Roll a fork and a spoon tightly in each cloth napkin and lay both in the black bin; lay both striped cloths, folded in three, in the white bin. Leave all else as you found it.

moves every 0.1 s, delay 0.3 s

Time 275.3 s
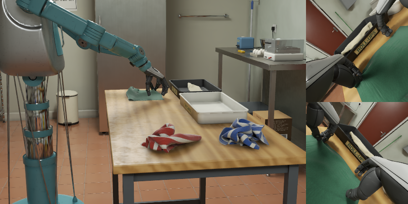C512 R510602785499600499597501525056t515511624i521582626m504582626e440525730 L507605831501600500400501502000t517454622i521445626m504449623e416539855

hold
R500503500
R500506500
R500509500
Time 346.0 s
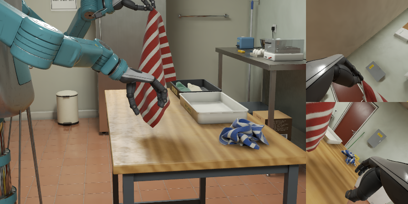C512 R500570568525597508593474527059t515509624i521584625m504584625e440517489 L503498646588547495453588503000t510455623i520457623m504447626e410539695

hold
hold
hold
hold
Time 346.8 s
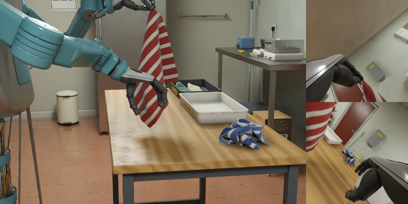C512 R500570568525597508593474527059t515509624i521584625m504584625e440517489 L503498646588547495453588503000t510455623i520457623m504447626e410539695

hold
hold
hold
hold
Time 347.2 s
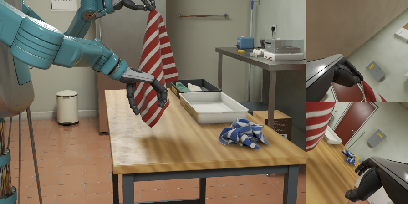C512 R500570568525597508593474527059t515509624i521584625m504584625e440517489 L503498646588547495453588503000t510455623i520457623m504447626e410539695

hold
hold
R503498505504499502500t500502500i500499500 L499500500500504500500
R506496510508499504500m500498500 L498500500500508500500
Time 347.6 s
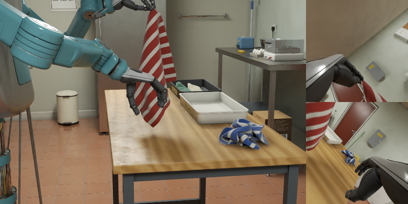C512 R500570568525597508593474527059t515509624i521584625m504584625e440517489 L503498646588547495453588503000t510455623i520457623m504447626e410539695

R507495512511499505500 L497501501500510500500
R507495513512499506500i500499500m500499500 L497501501499510500500
R507495513512499507500 L497500500500511500500
R508494514512499507500e505495504 L498500500500511500500
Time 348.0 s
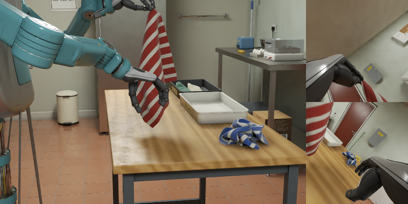C512 R502569571520596517593476526057t515511624i521583625m504583625e441517489 L502499646587547487454588507000t510455623i520457623m504447627e407537699

R508495515513499506500e505496504 L498501500500512500500
R509495515513498506500e504498504 L497501500500512500500
R509495514513498507500 L497500500500512500500
R508494514513499507500 L498500500500512500500
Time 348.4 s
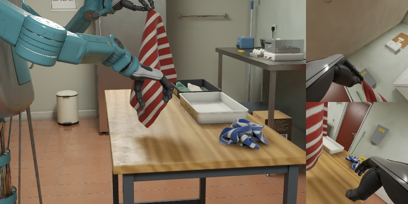C512 R505567578511593535595480524056t515511624i521582625m504582625e443516491 L501499645584547473455588514000t510455623i520457623m504447627e403531707

R508495515514499507500 L498501500500512500500
R508495515513499507500 L497501500500512500500
R508495515513499507500 L498500500500511500500
R508495515513499506500 L498500500500511500500
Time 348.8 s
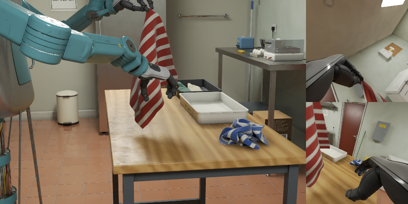C512 R508564585500585553596486523056t515511624i521582625m504582625e444515494 L500499644578547459459588522000t510455623i520458623m504446627e400523714

R508496514512499506500 L498501500500511500500
R507496514512499506500 L498501500500511500500
R508496513512499506500 L498500500500511500500
R508496512511499506500 L498500500500510500500
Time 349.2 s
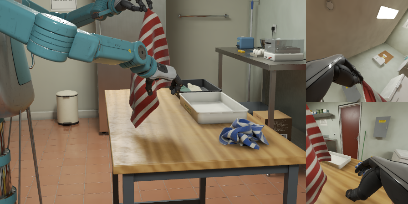C512 R511562592492573567597491522056t515511624i521582625m504582625e448514498 L498499644571547447463588528000t510455623i520458623m504446627e400512719

R508496511510499505500 L498500500500509501500
R506496512510499505500 L498501500500509501500
R505498511509499505500 L499501500500508500500
R504498510509499504500 L499501500500507500500
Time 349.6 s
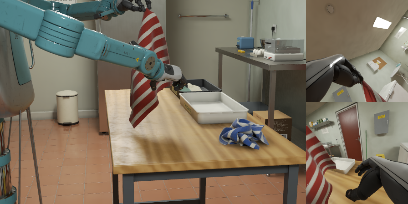C512 R514560597485561578597495522056t515511624i521582625m504582625e450515503 L497499644562547437467588533000t510455623i520458623m504446627e401501721

R504498509508500504500 L499501499500507500500
R503498507507500503500 L499500499500506500500
R503498506505499503500 L499500499500505501500
R502499505504499502500 L499500499500504501500
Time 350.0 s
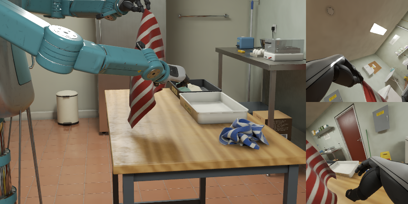C512 R516558602481549585597498523056t515511624i521582625m504582625e448524509 L497500644555547431471589537000t510455623i520458623m504446627e403497721

R502499504503500501500 L499500500500503500500
R501500502
R501499501501500501500
hold
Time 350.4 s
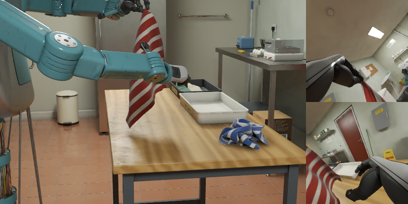C512 R517557604479543588597500524056t515511624i521582625m504582625e447527513 L496500643551547428473588538000t510455623i520458623m504446627e404496720

hold
hold
hold
hold
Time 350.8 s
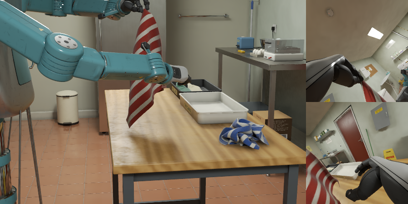C512 R517557604478542588597500524056t515511624i521582625m504582625e447527513 L496500643550547427473588538000t510455623i520458623m504446627e404496720

hold
hold
hold
hold
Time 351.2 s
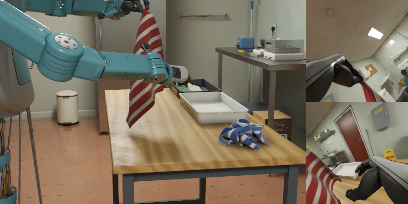C512 R517557604478542588597500524056t515511624i521582625m504582625e447527513 L496500643550547427473588538000t510455623i520458623m504446627e404496720

hold
hold
hold
hold
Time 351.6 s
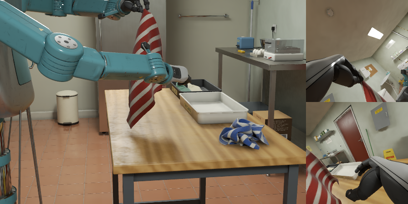C512 R517557604478542588597500524056t515511624i521582625m504582625e447527513 L496500643550547427473588538000t510455623i520458623m504446627e404496720

hold
hold
hold
hold
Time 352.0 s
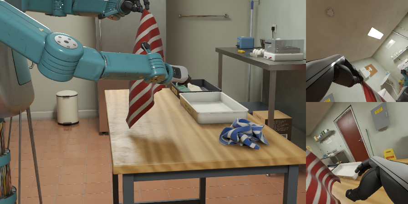C512 R517557604478542588597500524056t515511624i521582625m504582625e447527513 L496500643550547427473588538000t510455623i520458623m504446627e404496720

hold
hold
hold
hold
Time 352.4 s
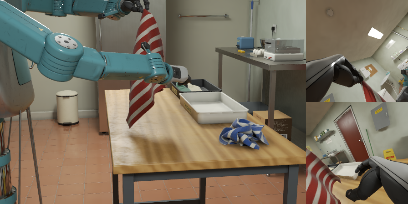C512 R517557604478542588597500524056t515511624i521582625m504582625e447527513 L496500643550547427473588538000t510455623i520458623m504446627e404496720

hold
hold
hold
hold
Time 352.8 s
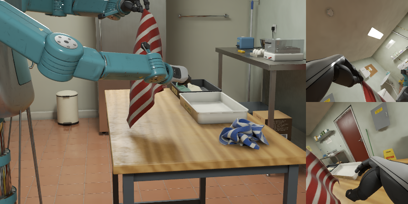C512 R517557604478542588597500524056t515511624i521582625m504582625e447527513 L496500643550547427473588538000t510455623i520458623m504446627e404496720

hold
hold
hold
hold
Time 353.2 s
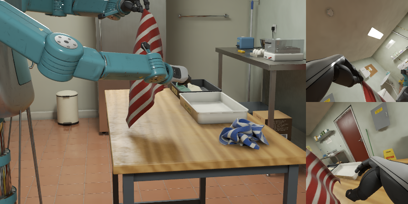C512 R517557604478542588597500524056t515511624i521582625m504582625e447527513 L496500643550547427473588538000t510455623i520458623m504446627e404496720

hold
hold
hold
hold
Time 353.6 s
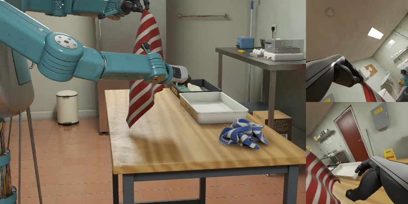C512 R517557604478542588597500524056t515511624i521582625m504582625e447527513 L496500643550547427473588538000t510455623i520458623m504446627e404496720

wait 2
R499500507500501500500t500504500i500496500m500496500
R498500515501502500500t500505500i500495500m500495500
R497500520502502500500t500505500i500495500m500495500
R497501520502503500500t500504500i500495500m500495500e504498509
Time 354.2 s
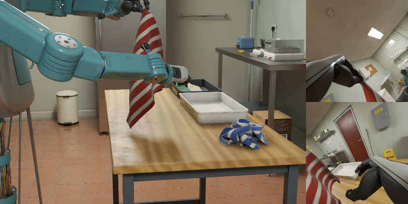C512 R517557605479542588597500523055t515512624i521582625m504582626e448527513 L496500643550547427473588538000t510455623i520458623m504446627e404496720

R497502521502503500500t500504500
R497501521502503500500t500506500i500496500
R497501521502503501500t500501500i500499500
R497501521502503501500t500504500i500497500m500498500
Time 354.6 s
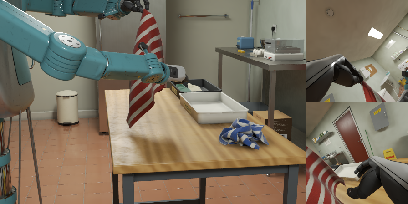C512 R516557614482539590598499520042t515517624i521575625m504575626e449527518 L496500643550547427473588538000t510455623i520458623m504446627e404496720

R497502520t500499500i500501500m500500499
R497502519501502500500m500501500
R498502518502503500500m500501500
R498502516
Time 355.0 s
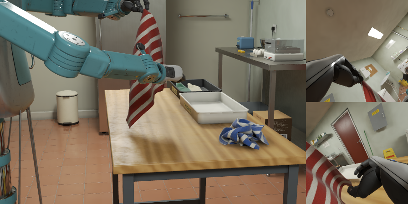C512 R515558623485537592599500516037t515521624i521573625m504574625e450527523 L496500643550547427473588538000t510455623i520458623m504446627e404496720

R498502513501502500500
R499502510
R499502507501501500500
R499501505
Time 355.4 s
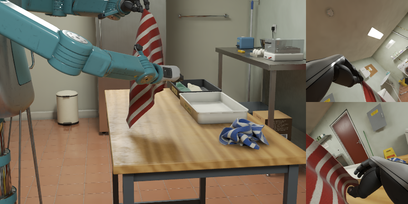C512 R515558630488535593599500513040t515519624i521574625m504575625e451526528 L496500643550547427473588538000t510455623i520458623m504446627e404496720

hold
hold
hold
Rt500505500i500495500m500495500
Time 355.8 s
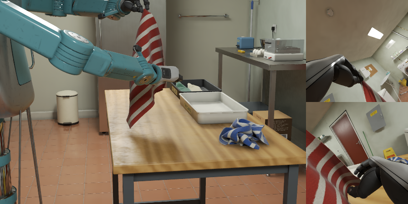C512 R514559632489534593599500512040t515519624i521574625m504575625e451526530 L496500643550547427473588538000t510455623i520458623m504446627e404496720

hold
Rt500505500m500495500
Rt500504500i500496500m500495500
Rt500504500i500496500m500495500
Rt500504500i500496500m500495500
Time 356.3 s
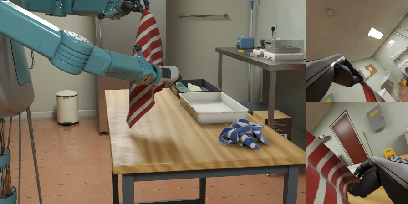C512 R514559632489534593599500512031t515524624i521570625m504570625e451526530 L496500643550547427473588538000t510455623i520458623m504446627e404496720

Rt500504500i500495500m500495500
Rt500504500i500496500m500495500
Rt500504500i500495500m500495500
Rt500504500i500495500m500495500
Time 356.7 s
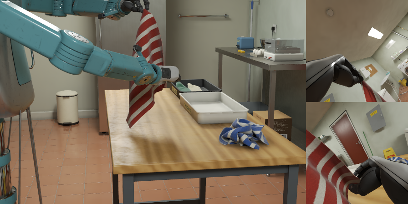C512 R514559632489534593599500512020t516528624i521565625m504564625e451526530 L496500643550547427473588538000t510455623i520458623m504446627e404496720

Rt499504500i500495500m500495500
Rt499504500i500495500m500495500
Rt500504500i500495500m500495500
Rt500505500i500495500m500495500
